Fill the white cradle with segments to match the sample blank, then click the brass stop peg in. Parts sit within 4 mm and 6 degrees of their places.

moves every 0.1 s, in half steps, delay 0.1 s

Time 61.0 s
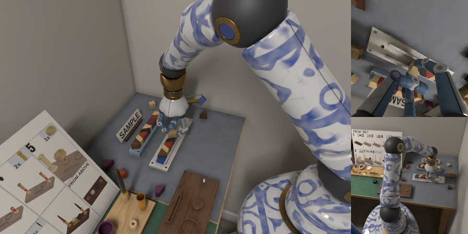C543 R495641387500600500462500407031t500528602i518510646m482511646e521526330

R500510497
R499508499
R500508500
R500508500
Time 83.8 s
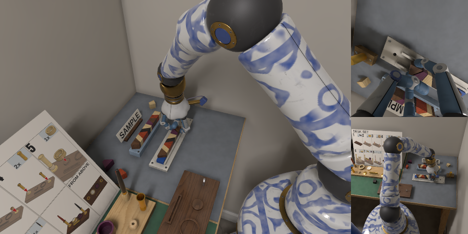C543 R498644394507598516461518410031t500528602i518510646m482510646e520527329

hold
hold
hold
Ri515509499m485509499
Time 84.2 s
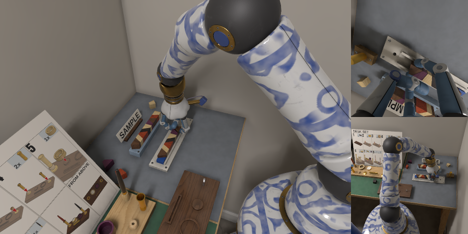C543 R498644393507598516461518410031t500528602i518510646m482510646e519527328

Ri514508498m486508498
Ri515508498m485508498
Ri507504500m493504500
Ri500501501m500500501
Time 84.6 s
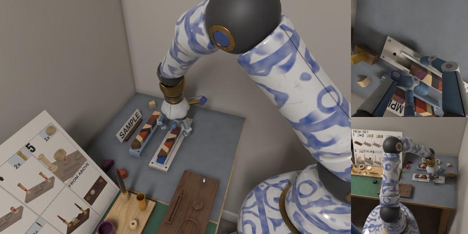C543 R498644393507598516461518410053t500528602i533518645m467519645e519527328

Ri497499502m503499502
Rm504498501
hold
hold
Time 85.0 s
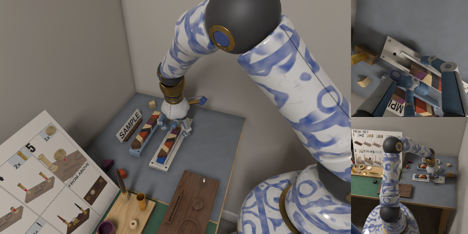C543 R498644393507598516461518410049t500528602i530518647m470517646e519527328

hold
hold
R497474497500502500500
R491450490499504501500
R465436462496514501500
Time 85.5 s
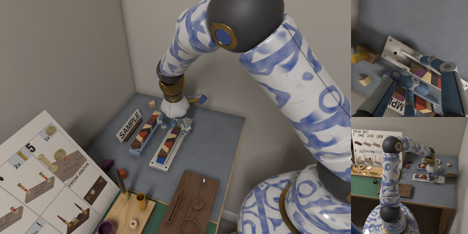C543 R497639392507598516460517410049t500528602i530517647m470517646e521525326

R436442434491528502500
R414464413488538505500
R405484403488544508500e475514452
R404496401490548509500e471520454
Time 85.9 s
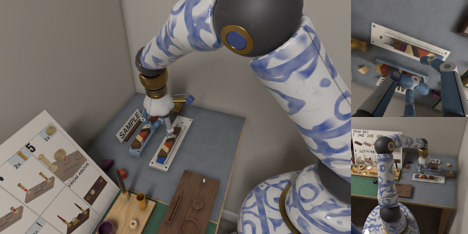C543 R481631376506599508439510422049t500528602i530517647m470517646e519524316

R401500398490548509500e472522455
R406506401490542509500e473522459
R413512409491532508500e475524464
R434522431495520507500e477524472
